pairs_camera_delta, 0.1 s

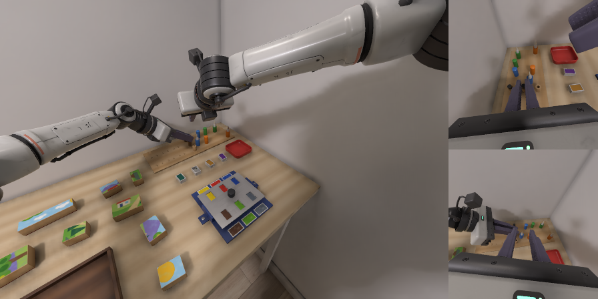R -86 -109 541, -29 7 96, 93 -22 29, 33. L -145 -48 667, 55 17 82, 70 43 -56, 11. Base. Head -12 38. Camera 1269, 0 -79 -62

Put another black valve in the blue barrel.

R: position x=+0 y=+0 z=+0 | L: position x=+0 y=-3 z=-2 grip=-10
